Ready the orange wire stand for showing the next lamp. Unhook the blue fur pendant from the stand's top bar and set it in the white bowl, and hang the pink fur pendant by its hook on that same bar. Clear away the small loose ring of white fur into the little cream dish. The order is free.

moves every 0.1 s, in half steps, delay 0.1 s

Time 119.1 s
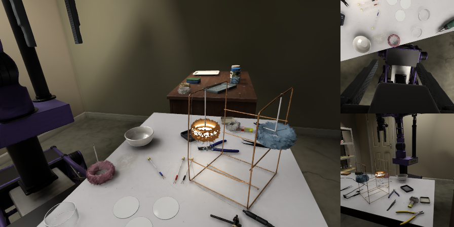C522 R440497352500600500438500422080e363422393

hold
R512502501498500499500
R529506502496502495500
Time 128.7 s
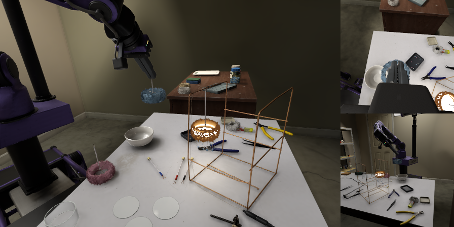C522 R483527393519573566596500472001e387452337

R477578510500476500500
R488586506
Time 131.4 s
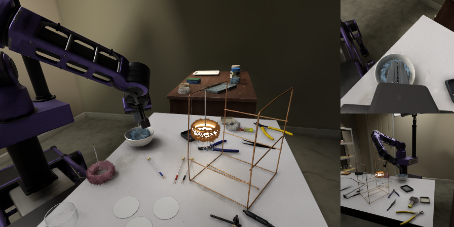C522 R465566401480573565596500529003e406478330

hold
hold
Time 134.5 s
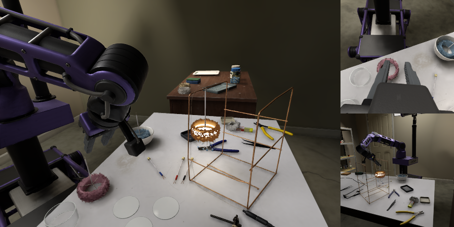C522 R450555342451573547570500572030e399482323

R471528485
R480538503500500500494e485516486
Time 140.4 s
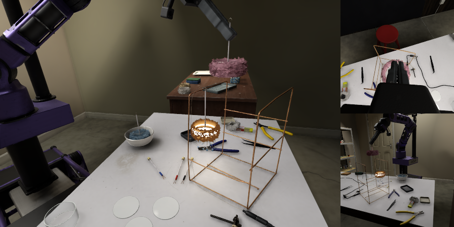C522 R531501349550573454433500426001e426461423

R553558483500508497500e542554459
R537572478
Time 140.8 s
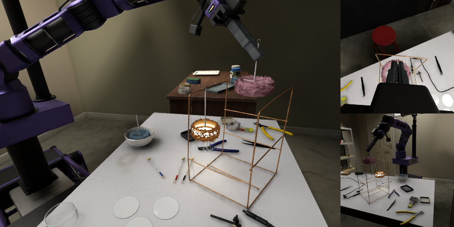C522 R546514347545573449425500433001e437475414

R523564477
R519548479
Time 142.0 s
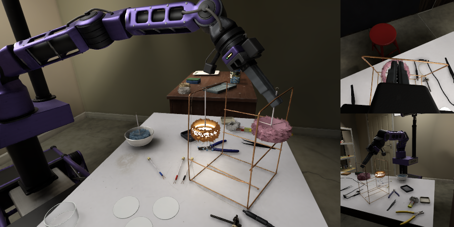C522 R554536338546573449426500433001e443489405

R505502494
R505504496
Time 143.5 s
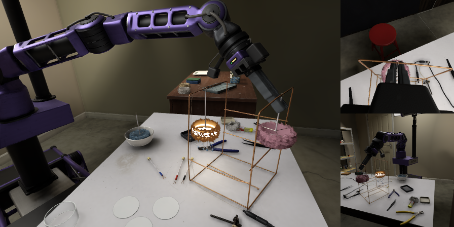C522 R556538337546573449426500433011e444492401

hold
R496494505
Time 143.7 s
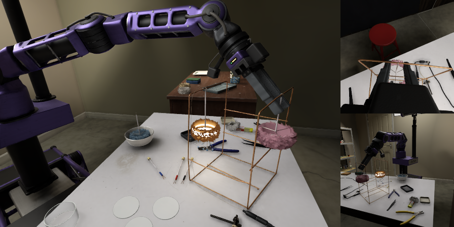C522 R556538337546573449426500433026e444492401

R489482511
R480468523
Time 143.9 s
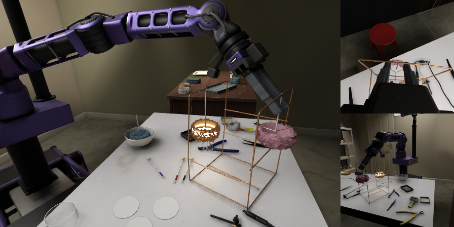C522 R555538337546573449426500433026e444492402

R471458531
R472456534
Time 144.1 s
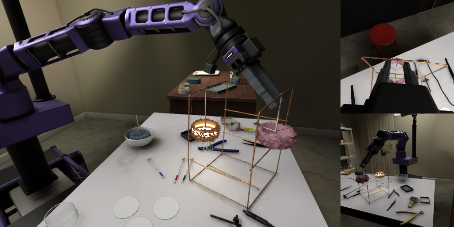C522 R553534339546573450426500433026e443488406

R478464526
R486480515
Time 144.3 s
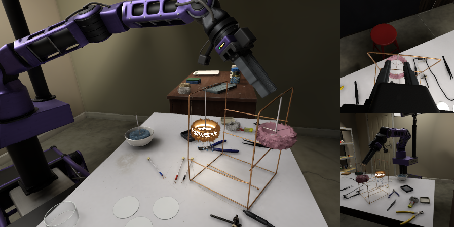C522 R550529343546573449426500433026e441483412

R494492505
hold
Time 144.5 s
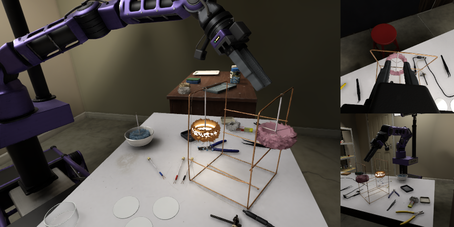C522 R548526345546573449426500433026e439481414

hold
hold
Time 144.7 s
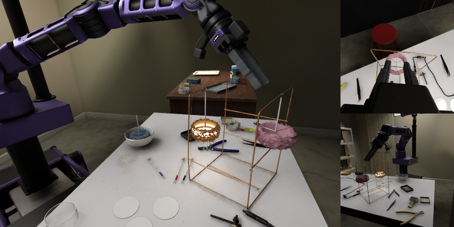C522 R548526345546573449426500433026e439480415

R500486513
R503472530500500500503
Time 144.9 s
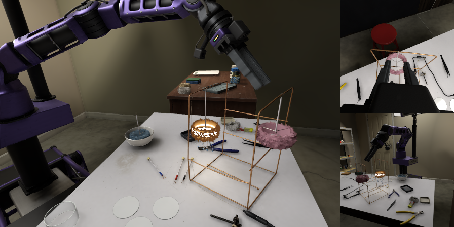C522 R548526345546573449426500433026e439480415

R504466551502494504500
R506470568504484508504
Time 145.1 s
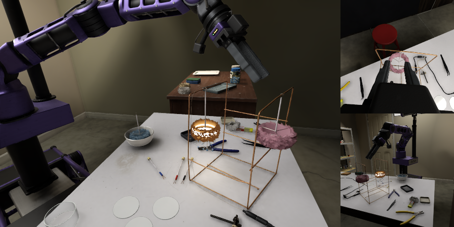C522 R548522349546573450426500432029e438480416

R506480580507472510500
R507492586509462514505
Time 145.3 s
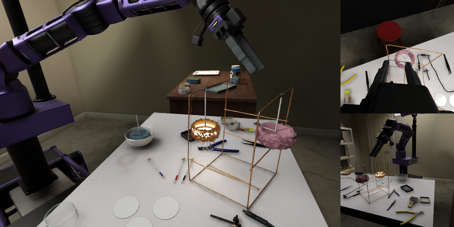C522 R549519357547576455432499427033e437478417

R507500586511456519500
R506504588510456520505
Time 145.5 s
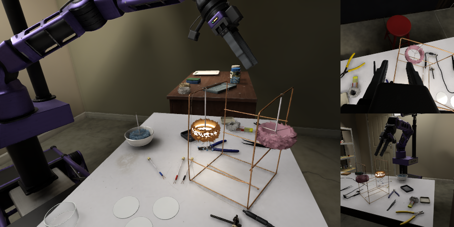C522 R550519367548580465444498417038e436474417

R506508585511456519500
R505518582511456519504
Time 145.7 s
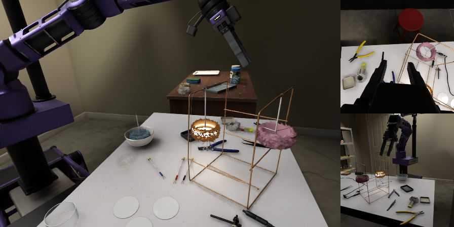C522 R551520377547585476459497409043e436473415

R504530571506458512500
R505546569502460504504
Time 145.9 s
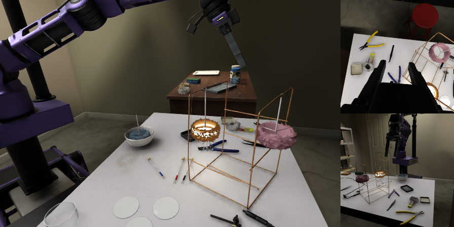C522 R551521383545588485471498404047e437474412

R506564568498462496500
R508584559496464492503e493510552
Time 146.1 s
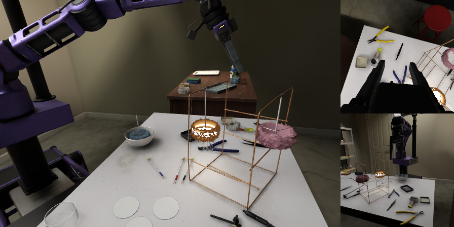C522 R552528393545589494490498401051e437475413

R507592553494464491500e495520549
R508594549494464488504e498524542
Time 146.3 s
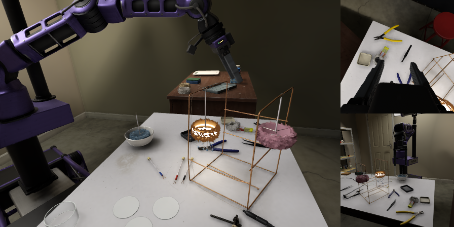C522 R553538399549587499503497400054e436475419

R506594548494466488500e500526530
R506594548494466488503e505534524
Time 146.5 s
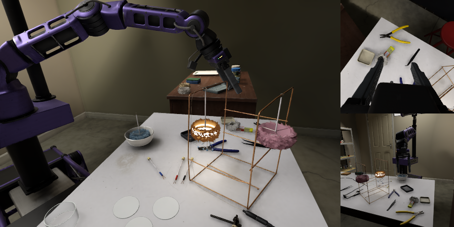C522 R553548404552585504517494402058e436478423

R506590545493466490500
R506582542493470490500
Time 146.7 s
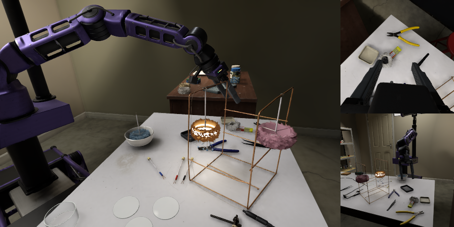C522 R554559409555583509529491405061e436482426

R503564532496476492500e508528503
R501542521498484496500
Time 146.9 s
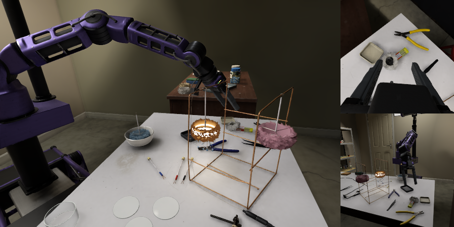C522 R554567414556581513539488409061e437485427

R501518511500492497500
hold
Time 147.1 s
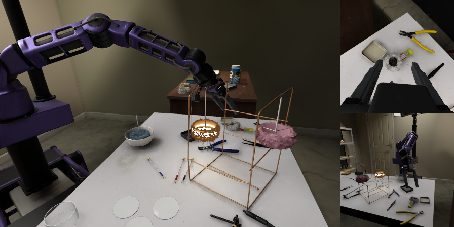C522 R555571416557581515543487411061e438488427

hold
hold
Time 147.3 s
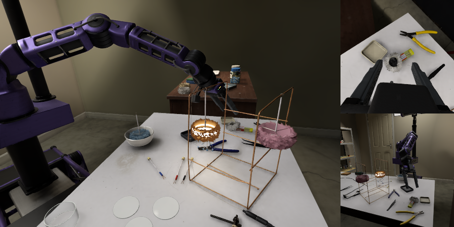C522 R555571416557581516543487411061e438488427

hold
R508514503500500497500
R517530508501500496500
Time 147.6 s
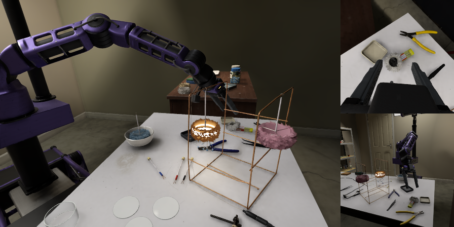C522 R555571416557580516543487411061e438488427

R524542508504502495500
R524544508505502494497
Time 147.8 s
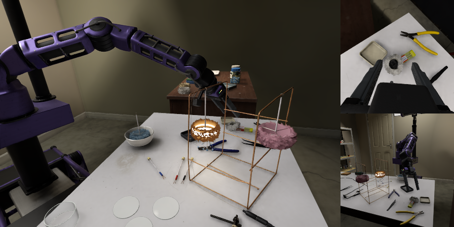C522 R557575417559579516543486411061e439491426

R516544505
R509538502500500497500
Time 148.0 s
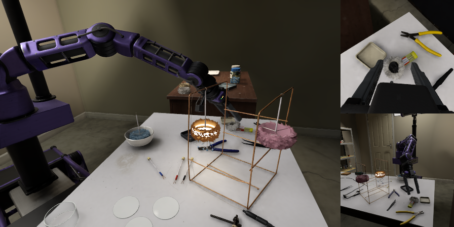C522 R559580418560578517542487410058e441496425

R503532500
R500528500
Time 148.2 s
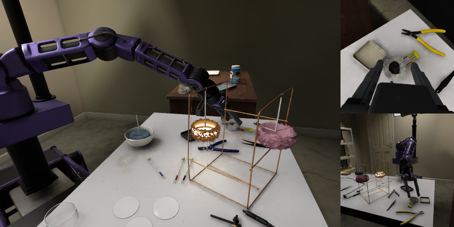C522 R560584418561578517542487410058e442499424

R500518500
hold
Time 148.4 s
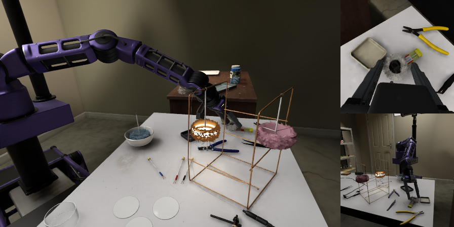C522 R560587418561577517542486410058e442501424

hold
R500500500500500500474
hold
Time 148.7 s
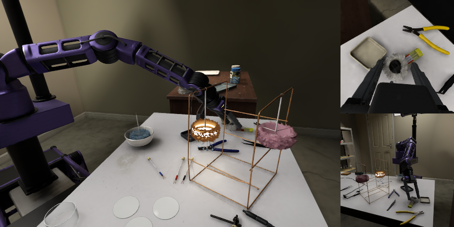C522 R560588418561577517542486410058e442502423

hold
hold
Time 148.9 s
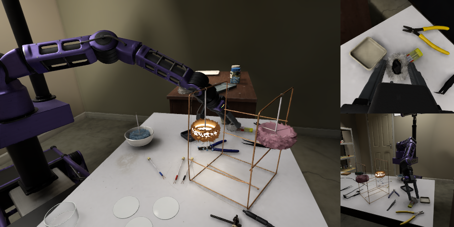C522 R560587418561577517542486410038e442502423

hold
hold
R500486500
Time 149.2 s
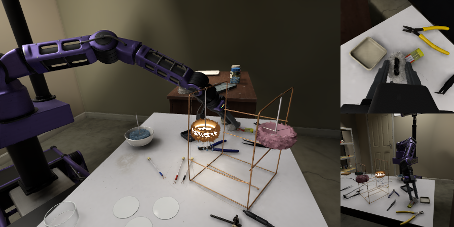C522 R560587418561577517542486410032e442502423

R499468502
R496450512503500502500
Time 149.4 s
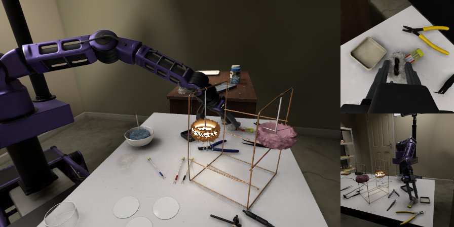C522 R560587418561577517542486410032e442501424

R492442527505500506500
R488456549509500512500
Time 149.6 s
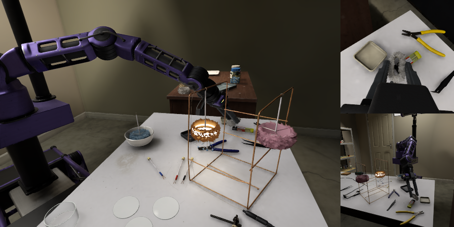C522 R560581419561578518542488410032e441498425

R484478563512500514500
R486492555510500513500
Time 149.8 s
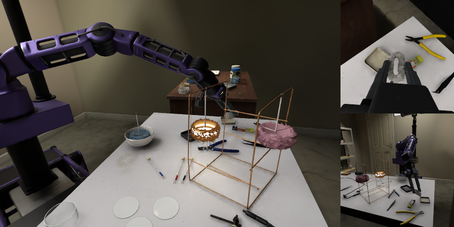C522 R558576424557579520543492410032e440495426

R490496540508500509500
R495498519
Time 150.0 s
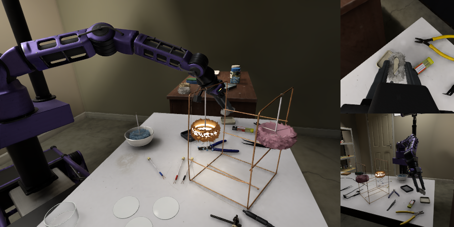C522 R557575430554581523543498410032e440496428

R499500504
hold
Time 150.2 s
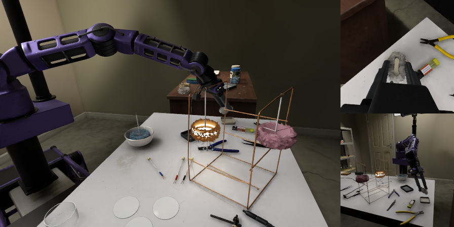C522 R556575433552582525543500409032e439496428

hold
hold
R506512502
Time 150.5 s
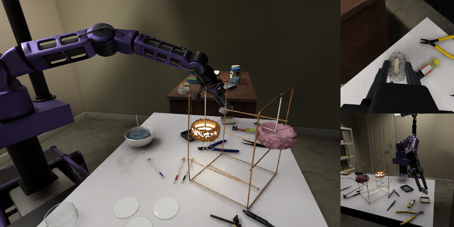C522 R556574433552582525543500410032e439496428

R511522506
R514532508
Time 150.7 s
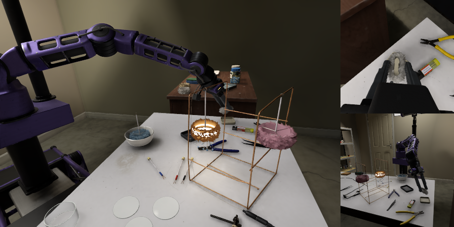C522 R557575433552582525543500410032e440497428

R514534508
R511534506
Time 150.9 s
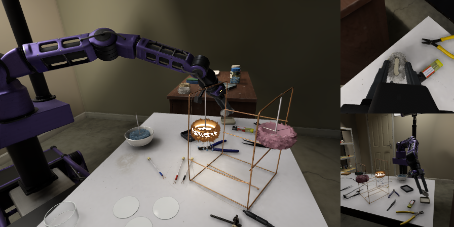C522 R558579434552582525543500410032e441501427

R506528502500500500500
R502524501
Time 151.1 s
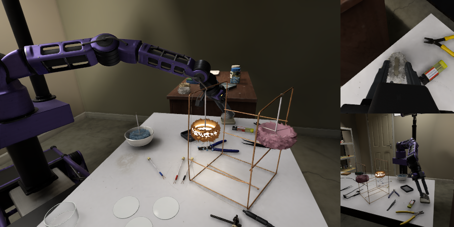C522 R559583435552582525543500410032e442505425

R500520500
R499512502
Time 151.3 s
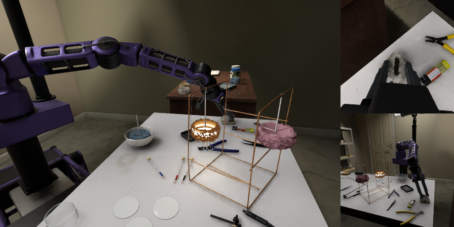C522 R560585435552582524543500410032e442507425

R500504500
hold
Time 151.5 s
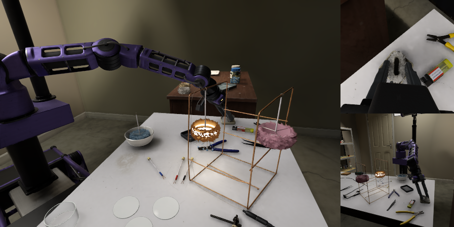C522 R559587435552582525543500410032e442508424

hold
R500500500500500500526
hold
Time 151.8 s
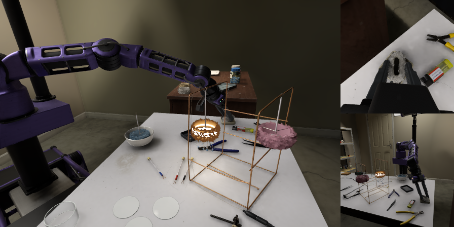C522 R559587435552582525543500410032e442508424

hold
hold
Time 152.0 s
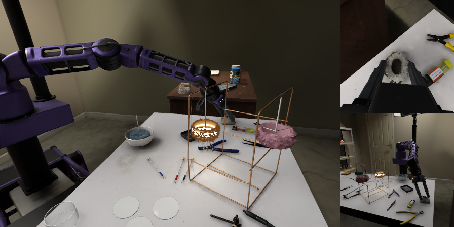C522 R559587435552582525543500410053e442508424

R500498500
R500486500
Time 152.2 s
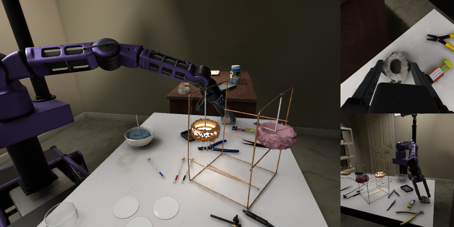C522 R559587435552582525543500410058e442508424

R498470499
R492454497e494456508
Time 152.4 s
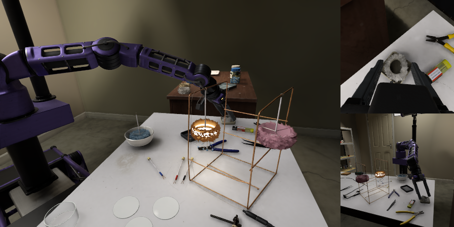C522 R560585435552582525543500410058e442508425

R486442495e490442513
R476436492e483430519
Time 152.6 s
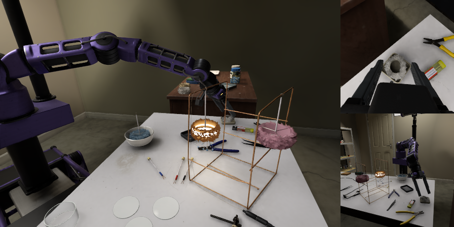C522 R559579434552582525543500410058e442503425

R471438488e477436527
R476450489e479456524
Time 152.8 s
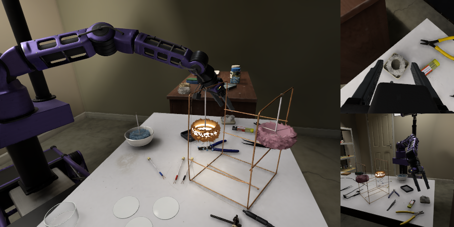C522 R556572433552582525543500410058e440495428

R483468492e486472515
R491486496
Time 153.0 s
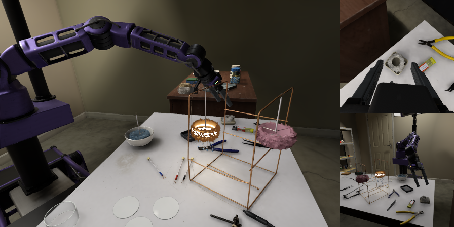C522 R553567432552582525543500410058e437490430

hold
R500500500
